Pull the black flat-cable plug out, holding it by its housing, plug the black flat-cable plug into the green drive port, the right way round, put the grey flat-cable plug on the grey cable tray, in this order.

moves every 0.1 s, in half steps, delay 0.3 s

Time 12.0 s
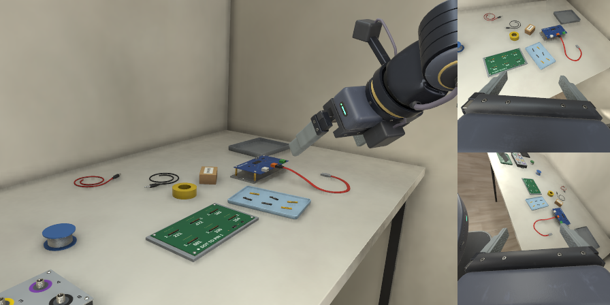C516 R617523464420553474449462577110e707466420 L538537388469563571590497543110e612468302

hold
B502503502
B507511508
R498500499 L498500499 B513521516
B519532524
B524541530
B528548535
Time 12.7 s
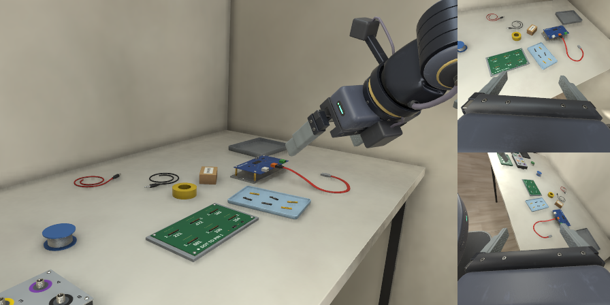C516 R610523462420553472448462576110e701466420 L533537384467563570589497545110e608468299

B530552539
B532556542
B531556542
B531554540
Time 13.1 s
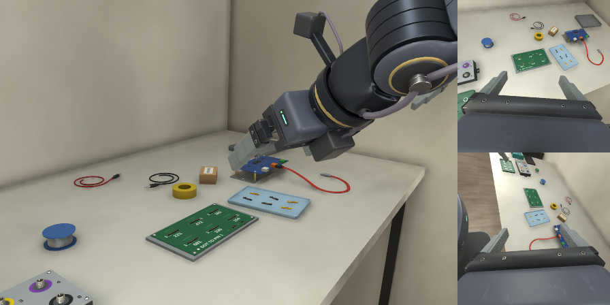C516 R577524450424553464440462570110e672466418 L508537365460563567584497554110e593468288

B529550537
B526544533
B521536527
B516526520
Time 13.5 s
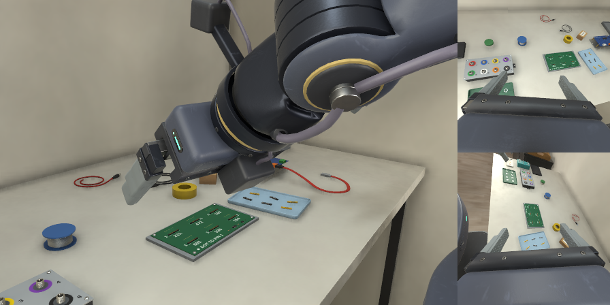C516 R541524432429554455432462562110e639466411 L483537339452563561577496563110e576468273

B510516513
hold
hold
hold
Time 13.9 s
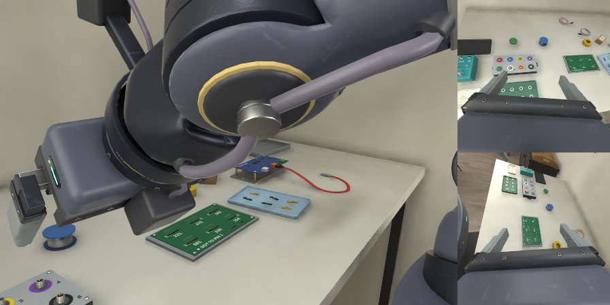C516 R522523420432554450428462558110e623466406 L471537324449563559573496568110e569468265

hold
R506514517495514503493
R516528537491530506486
R520532547489536507500
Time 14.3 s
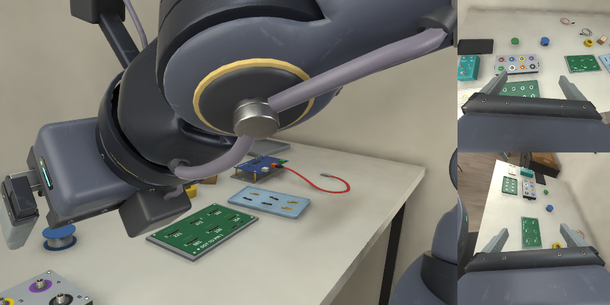C516 R523524420432553450428462558110e623466407 L472537324448563558573497568110e568468264

R520532547489536507479
R520534548489536507500
R520534547489536505493
R520536547487536505500
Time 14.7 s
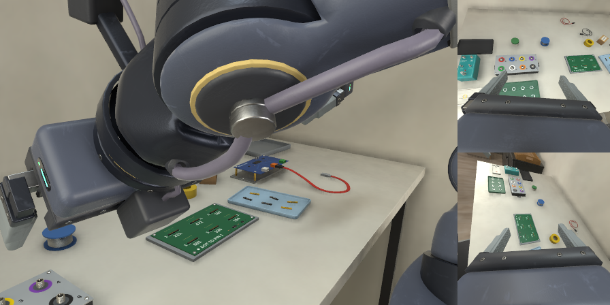C516 R526530430419546465446464576089e624465404 L472537324448563558573497568110e568468264

R520534547489536507492
R520536548489536507500
R522534546489534507493
R522534546489534507500
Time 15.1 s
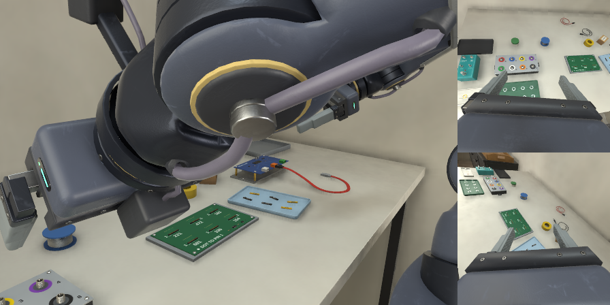C516 R531538440410540484471469591074e624465404 L472537324448563558573497568110e568468264

R522534548489536507493
R522534548489536505500
R525536549487536505493
R524536548487536507500
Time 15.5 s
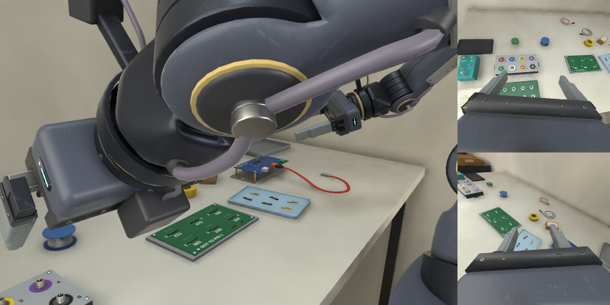C516 R535545450406535505496476597060e621465407 L472537324448563558573497568110e569468264

R524536548489536507493
R524536548489536507500
R526534547489536507493
R526534545489536507500
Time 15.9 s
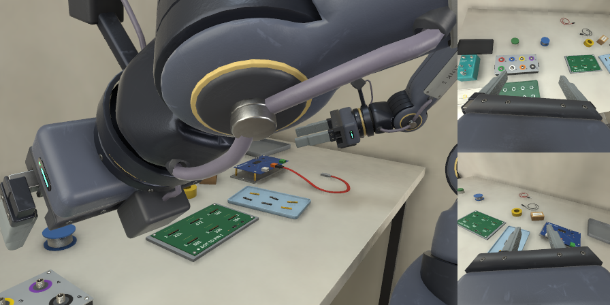C516 R540553461409532527524486596046e616466414 L472537324448563558573497568110e569468264

R523534544489536507494
R517538541491532504500
R512542538493526504500
R501540529495514503500
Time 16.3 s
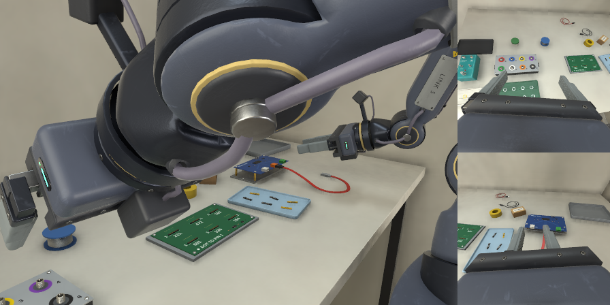C516 R545561471418530548549496587033e610469423 L472537324448563558573497568110e569468264

R494532518
R492518508
R494510501500500500497
hold
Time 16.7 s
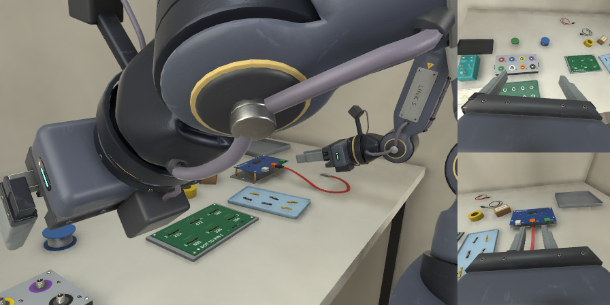C516 R546570478423531556559500581033e603475433 L472537324448563558573497568110e569468264

hold
R502498500
hold
hold
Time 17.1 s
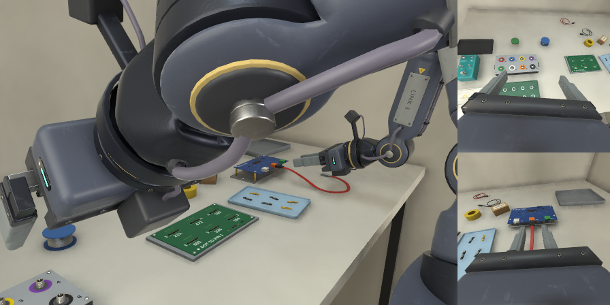C516 R545571478423531556559500581030e601476435 L472537324448563558573497568110e569468264

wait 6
R501498498
hold
hold
hold
R484506508502500501500
R469514516503500505497
R463518517503500505500
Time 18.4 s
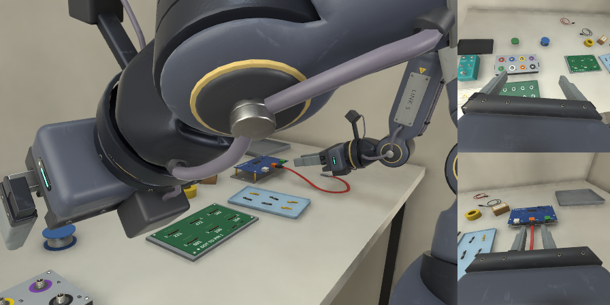C516 R545571478423531556559500581030e601476435 L472537324448563558573497568110e568468265

R467518517503500505500
R471516516503500503500
R475514515
R484510510
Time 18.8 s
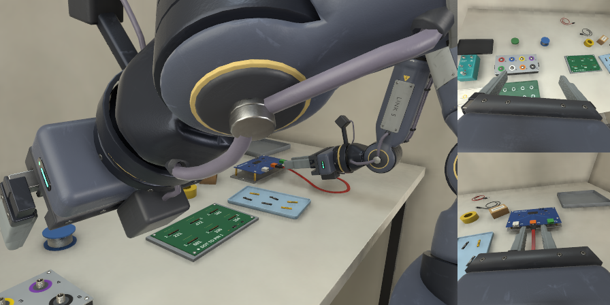C516 R538575482422527557559500581030e595482441 L471537324448563558573497568110e569468264

R491506506
R496502501
R498500500
hold
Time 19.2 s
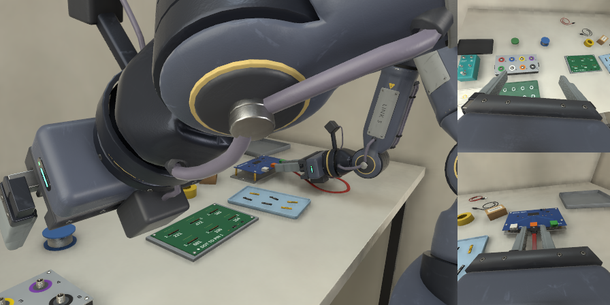C516 R534577484422526557559500581027e591485444 L471537324448563558573497568110e569468264

hold
R501498498500500500473
hold
hold
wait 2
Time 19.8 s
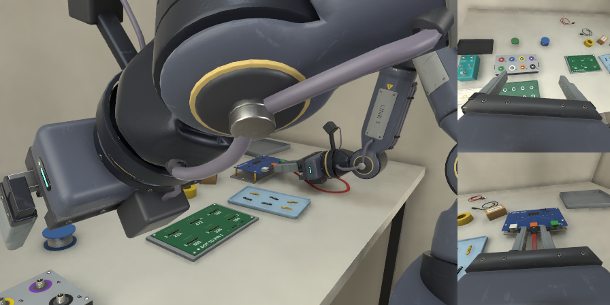C516 R533577484422526557559500581027e591485444 L471537324448563558573497568110e568468265

R500498498
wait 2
R503498495
R508498492
R512498489
R515498486
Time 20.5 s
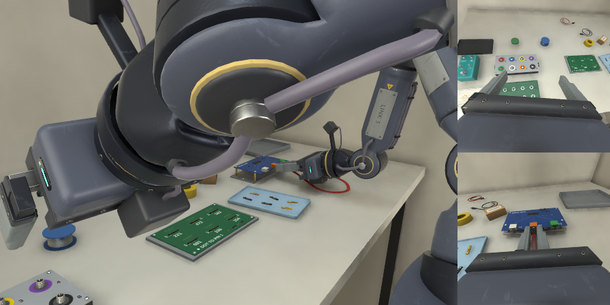C516 R534577484422526557559500581013e591485444 L472537324448563558573497568110e568468265

R518498483
R520498483
R517498485
R509500496
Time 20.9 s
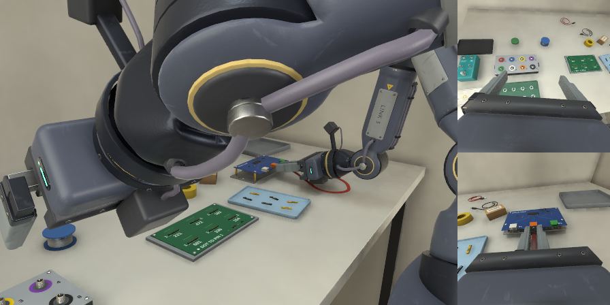C516 R534577484422526557559500581013e592485444 L471537324448563558573497568110e569468264

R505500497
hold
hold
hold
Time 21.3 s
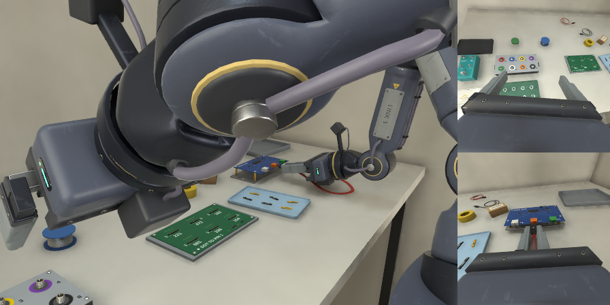C516 R537577482422526557559500581013e593484444 L472537324448563558573497568110e569468264

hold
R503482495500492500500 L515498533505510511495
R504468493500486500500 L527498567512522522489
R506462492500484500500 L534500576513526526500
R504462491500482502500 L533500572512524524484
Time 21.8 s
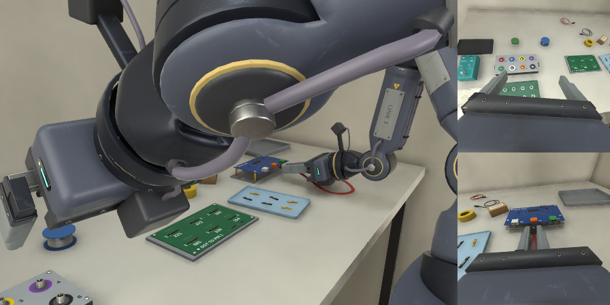C516 R537576481421526555557500582013e594483443 L472537327448560561575498566110e568469263

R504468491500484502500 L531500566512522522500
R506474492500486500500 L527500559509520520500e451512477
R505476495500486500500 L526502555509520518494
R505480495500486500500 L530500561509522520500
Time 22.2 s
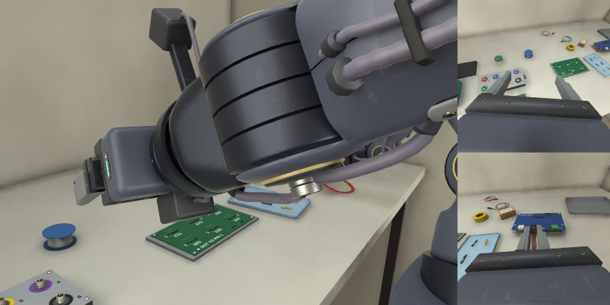C516 R538569479415526545547500588013e600478437 L479537343451545574585507552094e560472255

R504484493500484500500 L532498570510524524495
R505486495500484500500 L531498575513524526500
R505486495500482500500 L534498576515524527494
R504486493502482500500 L533498574513524526500
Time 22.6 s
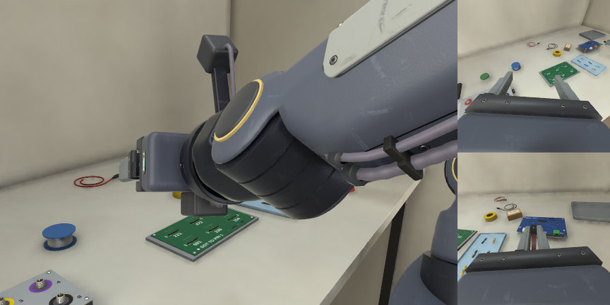C516 R539564478410526535537500593013e604475434 L485537357458533585591517538083e550469261

R506486490500482500500 L537500575513526526495
R506486492500482500500 L537500575515526525500
R508486492500482500500 L537500575515526525494
R508484492500482502500 L539500575513526528500
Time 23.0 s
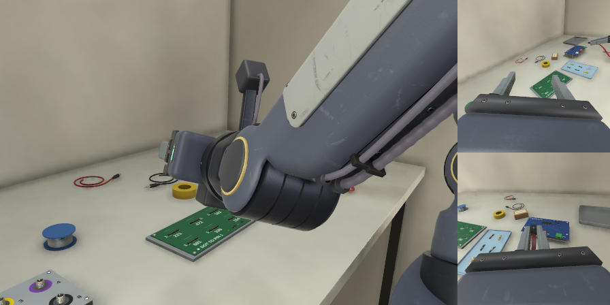C516 R540562477406526523524500597013e605475433 L492538374470518594592532524072e539464282

R506484490500482500500 L539500573513526526495
R506486490500482500500 L539500573513526526500
R508486492500484500500 L538502571513526526494
R508486492500484500500 L538502571515526525500
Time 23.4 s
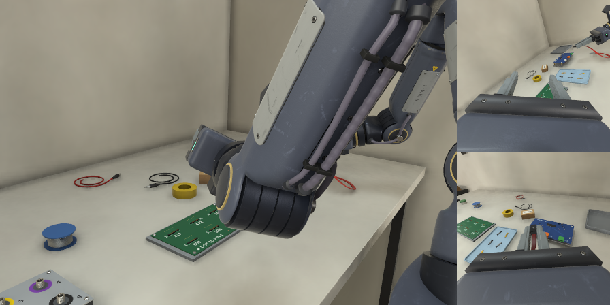C516 R542559475404526510511500599013e606475433 L500538390486504599587548510061e530466304

R508484490500482500500 L538502571515526525495
R508484490500482502500 L538502571513526526500
R508486492500482502500 L540502570513526526494
R508486492500482500500 L540502570513526526500
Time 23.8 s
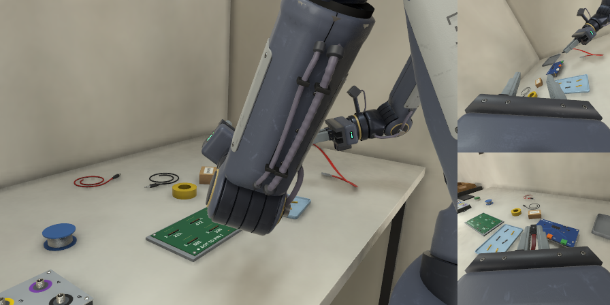C516 R543556474404527498498500600013e606475433 L508539406506494600577563500050e525472321

R508486490500482500500 L538504569513524526495
R508484490502482500500 L538504569513526526500
R508484490500482500500 L538504569513526526495e503536561
R508484490500482500500 L540504568513526526500e509538560
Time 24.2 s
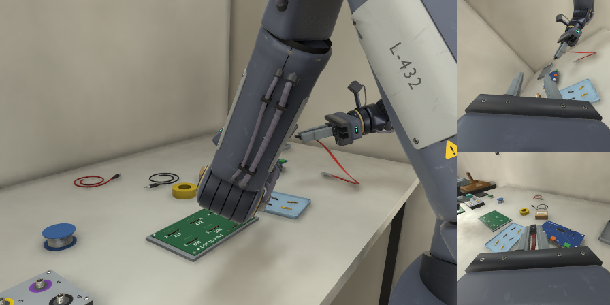C516 R545554473405526485485500599013e606475434 L516539422526488596563577493039e523479335

R510486491500482500500 L539506566513524526494e507540554
R510484491500482500500 L537506567512524524500e507542552
R508484492500482500500 L537504567512524524495e507544554
R508486490500482500500 L537504565513526526500e509548551
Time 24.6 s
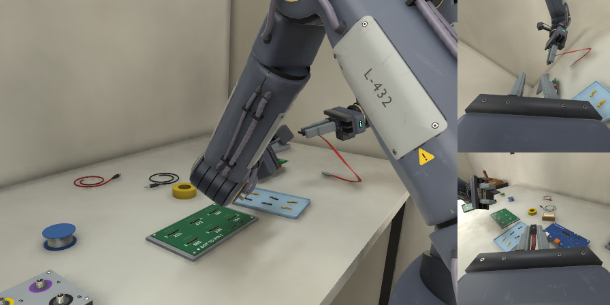C516 R546551471407526473472500596013e606476435 L525541438547486587545589490028e524487347

R510486489500482502500 L535506559513524526497e510550547
R510484491500482502500 L538506552512524524500e513548542
R510484491500482500500 L543502547510524524500
R510486491500484500500 L545502540510522524500
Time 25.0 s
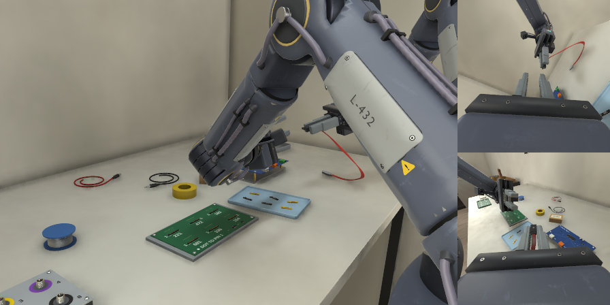C516 R548548470412526461459500591013e605477437 L532543453565489575525596492020e525497358

R510486489500484500500 L547502532512520522500
R506488492500486500500 L540502521510516516500
R504490493500490500500 L526500512507512511500
R503494495500494500500 L516498504504506507500
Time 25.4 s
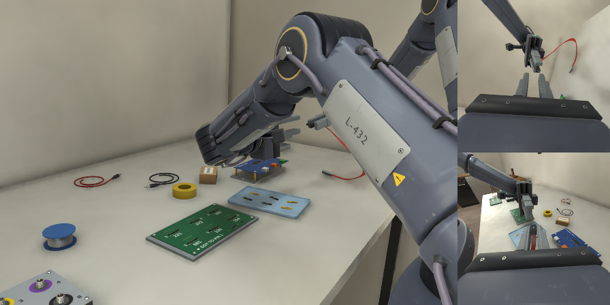C516 R550545468417526451449500586013e604478438 L541543461577496563509600496020e528504364

R503496495500496500500 L509498502501502506500
L504498499500502502500
hold
R500498498
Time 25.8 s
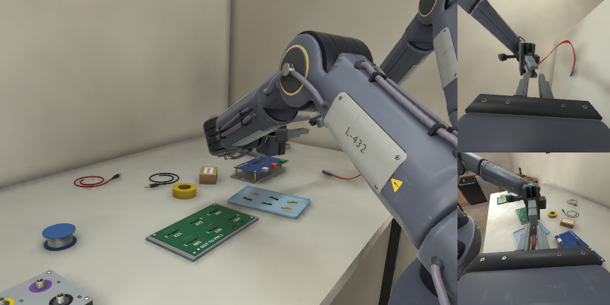C516 R551544468421526445443501582013e604479439 L546544464582500557500600500020e530509368

hold
hold
hold
hold
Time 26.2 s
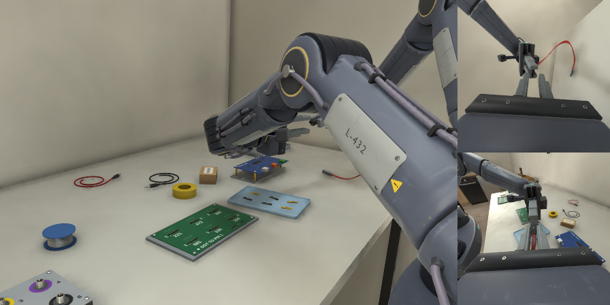C516 R551544468421526445443501582013e604479439 L546544464583500556501600500020e530510368

L501496496
hold
hold
hold
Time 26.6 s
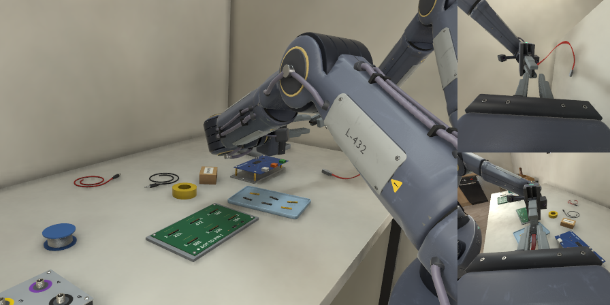C516 R551544468421526445443501582013e604479439 L546544464583500557501600500020e530509368

L501498496
hold
L506498500500500500496
L514498507
L518498508500500500494
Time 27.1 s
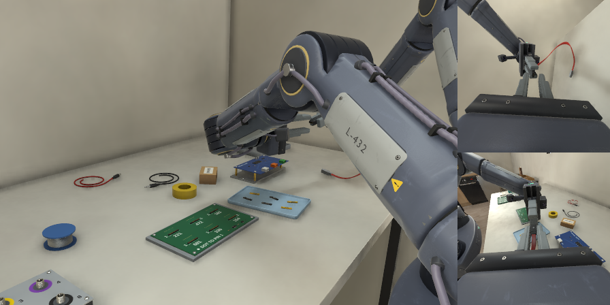C516 R551544468421526445443501582013e604479439 L546543464583500556501600500020e530509368

L514498505
L509498502
hold
hold
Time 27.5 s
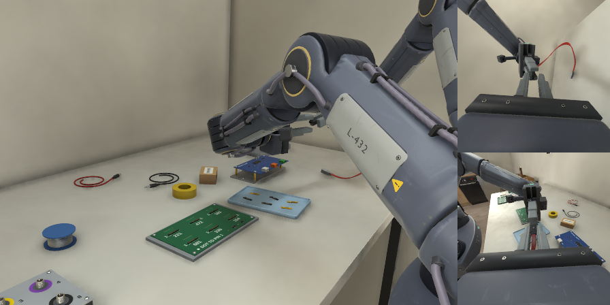C516 R551544468421526445443501582013e604479439 L549544466583500556501600500014e531510369

L501498498
L501498498500500502486
hold
hold
hold
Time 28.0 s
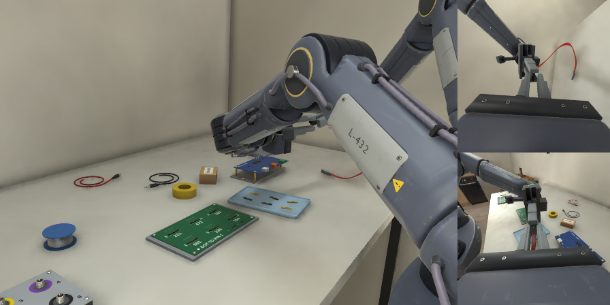C516 R551544468421526445443501582013e604479439 L550544466583500556501600500014e531510369

hold
hold
hold
hold
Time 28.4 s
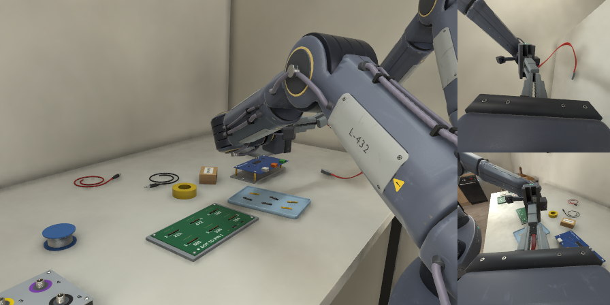C516 R551544468421527445443501582013e604479439 L550543466583500556500600500004e532510369

R501496498500500502517
L501496498497500497500
L501496498477500483500
L500498498455500468500e504504501
L499498496433500453500
L501496498420500446500
L501496498413500441500
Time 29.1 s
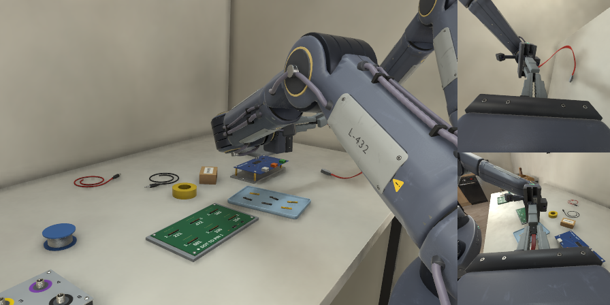C516 R551544468421526445443501582028e604479439 L550543466582500557512598483004e532510369

L501498498413500439500e498502500
L501498496413500439500
L501498496413500439500
L500498498410498438500e498502499
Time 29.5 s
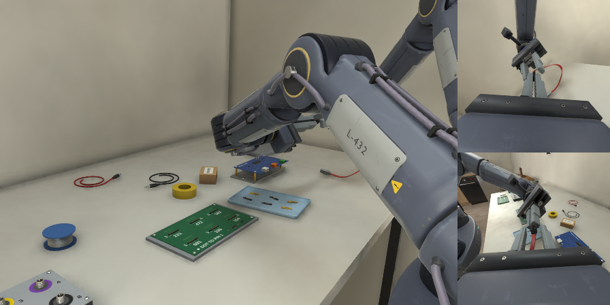C516 R551544468420526445443500582030e604479439 L550543466583500557547557432004e531510369

L501498498413500439500
L503498497413500439500
L500498498413500441500e498500499
L500498498413500441500
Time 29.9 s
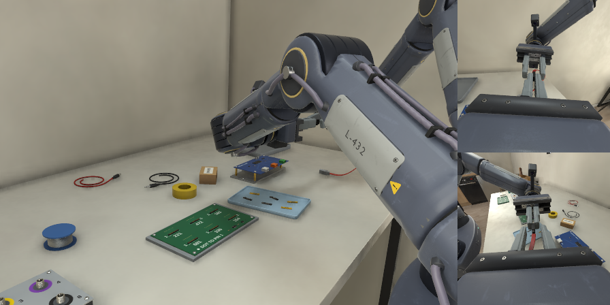C516 R551544468420526445443500582030e604479439 L550543466582500557555480419004e530510368

L501498498413500439500
L501498496418500442500e500502502
L501498496423500447500
L501500498443500461500
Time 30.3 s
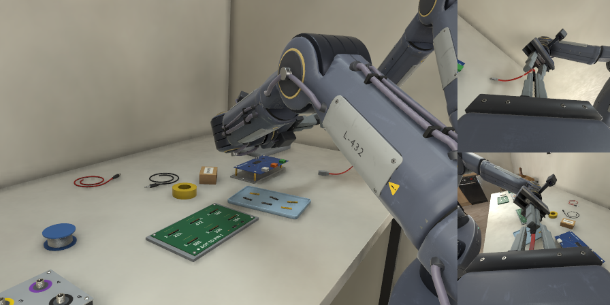C516 R551544468420526445443500582030e604479439 L550543466582500557531416455004e529509368

L500498498463500474500
L500498498480500486500
hold
hold
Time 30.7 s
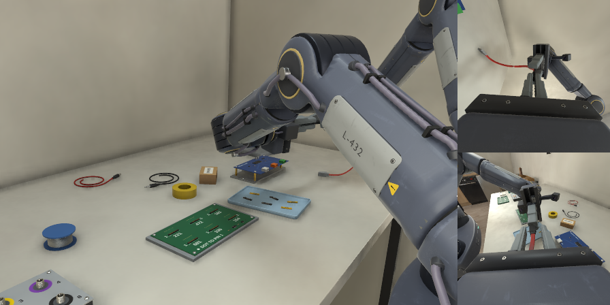C516 R551544468420526445443500582030e604479439 L550543466582500557502400497004e529509368

R501498498500500500470
hold
hold
hold
